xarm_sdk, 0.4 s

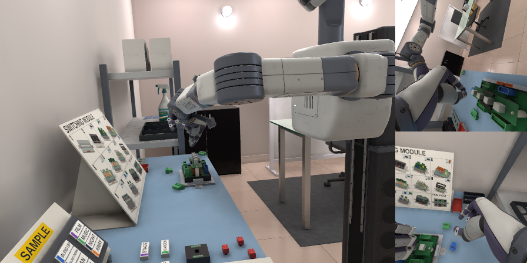R 515 -297 164, 13 49 -86, 97 -26 0, 10, tips 15 29 124, 15 65 126, 6 44 75, -10 40 66, -22 39 60. L 466 -176 125, 20 -43 -88, 65 73 -21, 0, tips 15 -40 125, 16 -52 126, 6 -44 74, -10 -40 66, -21 -39 59. Base. Camera 560 860 351, -11 -98 -18, -99 12 -6
right.set_servo_cartesian([515.4, -297.5, 164.2, 179.8, -30.3, 75.1])
right.set_gripper_position(92)
right.move_thumb(15.4, 29.1, 124.1)
right.move_index(14.8, 65.3, 125.9)
right.move_middle(6.3, 43.8, 74.5)
right.move_ring(-10.1, 40.0, 66.0)
right.move_little(-21.6, 39.4, 59.6)
left.set_servo_cartesian([466.2, -176.1, 124.7, -166.6, 25.2, 144.4])
left.set_gripper_position(0)
left.move_thumb(15.0, -40.3, 124.7)
left.move_index(16.4, -52.2, 125.8)
left.move_middle(5.8, -43.9, 74.3)
left.move_ring(-9.8, -40.4, 65.9)
left.move_little(-21.1, -39.3, 59.2)
base.move(0.0, 0.0, 0.0)

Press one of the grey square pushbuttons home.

right.set_servo_cartesian([515.4, -297.9, 164.0, 179.7, -30.3, 75.2])
right.move_thumb(15.6, 29.4, 124.1)
right.move_index(14.6, 64.6, 125.9)
right.move_middle(5.9, 43.5, 73.8)
right.move_ring(-10.1, 39.9, 65.8)
right.move_little(-20.9, 39.6, 59.0)
left.set_servo_cartesian([466.3, -185.8, 123.4, -174.7, 8.2, 159.0])
left.move_thumb(15.0, -44.0, 122.6)
left.move_index(17.4, -46.3, 123.9)
left.move_middle(6.5, -44.0, 69.1)
left.move_ring(-9.7, -40.4, 60.8)
left.move_little(-21.2, -39.3, 55.8)
